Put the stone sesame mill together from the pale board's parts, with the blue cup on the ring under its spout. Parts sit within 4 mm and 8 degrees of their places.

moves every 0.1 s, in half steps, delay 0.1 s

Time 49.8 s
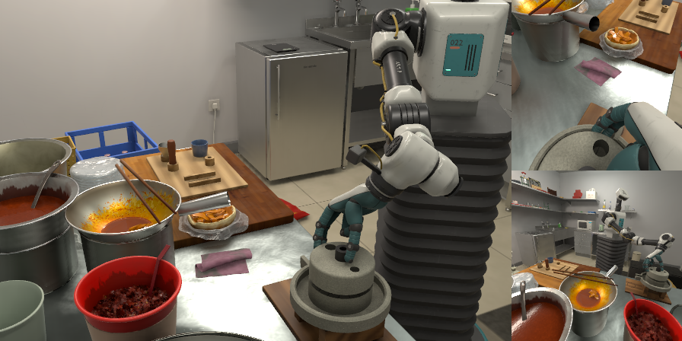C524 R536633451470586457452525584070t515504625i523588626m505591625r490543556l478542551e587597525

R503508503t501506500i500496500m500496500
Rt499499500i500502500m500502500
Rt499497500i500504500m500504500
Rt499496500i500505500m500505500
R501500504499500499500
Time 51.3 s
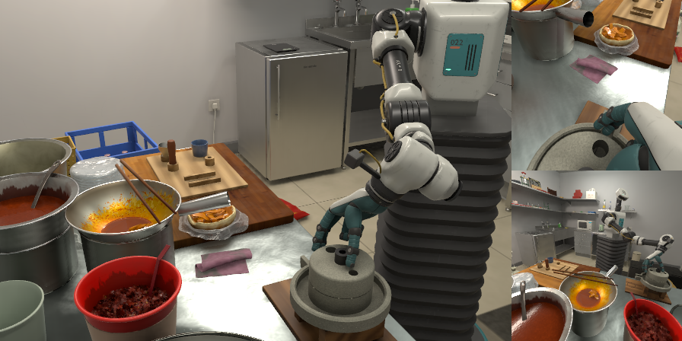C524 R536635451469585458455526585086t515496625i523597625m507597625r490540564l479539559e586596525

R515432513t500510500i500495500m500490500r500500502
R504422516500502503500
R474428519500504508500i500495500m500495500
R439440520501508513500t500502500i500495500m500498500
R412452524501510516500t500498500i501500500
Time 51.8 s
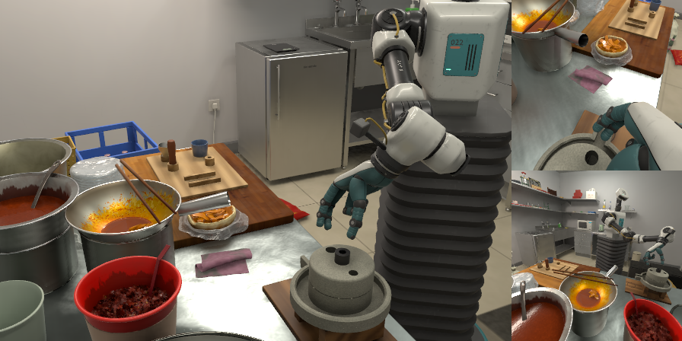C524 R537621454467585458455525586069t515506625i523592625m506588625r490540566l479539560e587595525

R404456524501510516500t500504500i500498500m500496500r500500499
R406460530503510514500t500498500i501500500m500499500r499500500
R409460536503512514500t500506500i500495500m500497499r500500499l500501499
R410464543504512513500t500498500i499500500m500501500r500500501l500501500
R412468547504512513500t500506500i499497500m500498500r500500499l500500499
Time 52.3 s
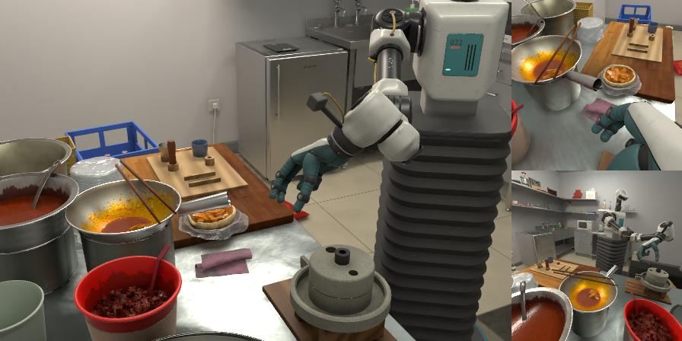C524 R512611461453581463461518590066t515507625i524589625m506586625r490540566l479539559e575592525

R412470553506512511500t500498499i499500500m500502500r500500501l500500501
R414472555506510511500i501500500
R417472561507512510500m500502500
R420476564507512507500
R423478570508512506500
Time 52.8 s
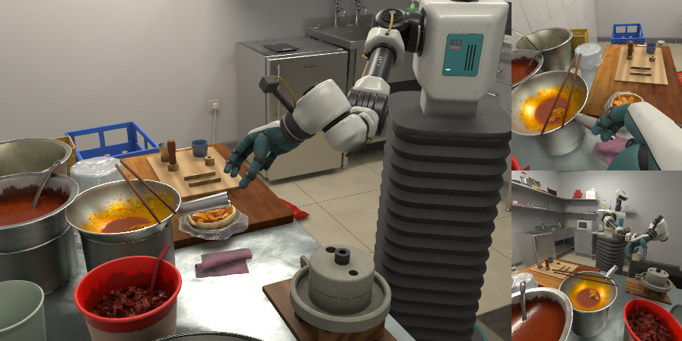C524 R489604474443577472468510594065t515507624i524587626m506587625r490540566l478539560e561591528

R425482575507512504500
R431486578507512504500
R435488580508512503500
R443490573507510502500
R457490559506508500500
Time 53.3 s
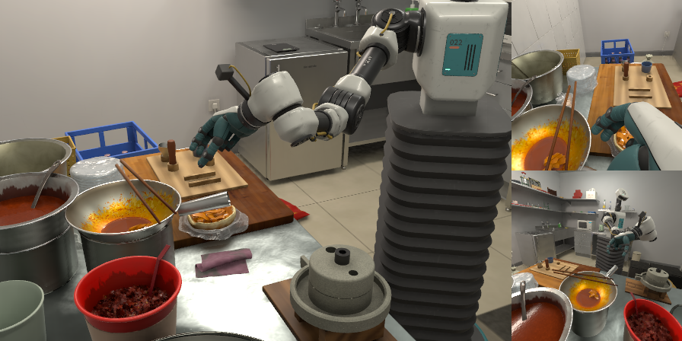C524 R469601493438577484478503598066t515506624i524588626m506588625r490540566l478539560e549592536

R475492538
R493494515501502501500
hold
R504496501
hold
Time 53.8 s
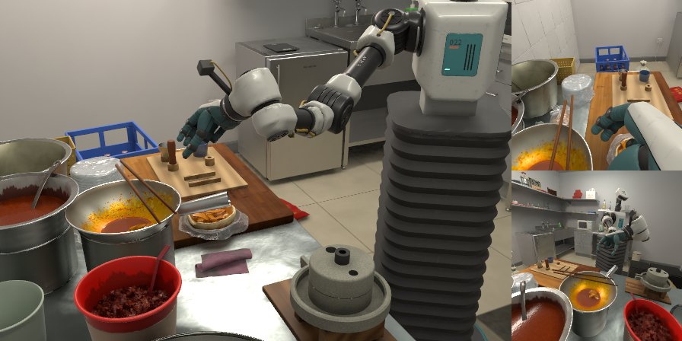C524 R463600501437577488482500598066t515506624i524588626m506588625r490540566l478539560e544592539

hold
B500500499
B500500492
B500500479
B500500463
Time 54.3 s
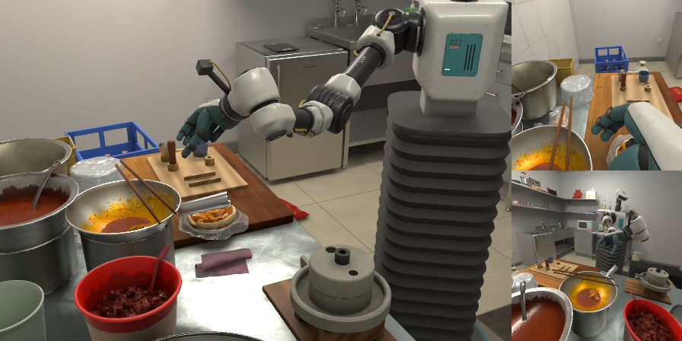C524 R461600503437577489483500599066t515506624i524588625m506588625r490540566l478539560e544593540

B500500450
B500500439
B500500431
B500500425
B500500422
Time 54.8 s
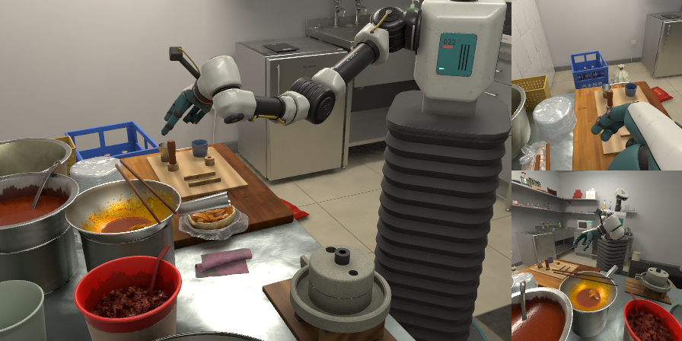C524 R447600541436577502504500600066t515506624i524588626m506588625r490540566l478539560e535593558

B500500423
B500500427
B500500435
B500500444
B500500456
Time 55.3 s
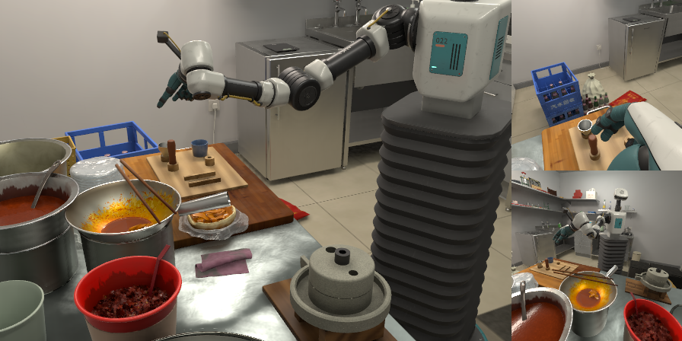C524 R439600591438577518529500596066t515506624i524588625m506588625r490540566l478539560e529593586

B500500469
B500500485
hold
hold
hold
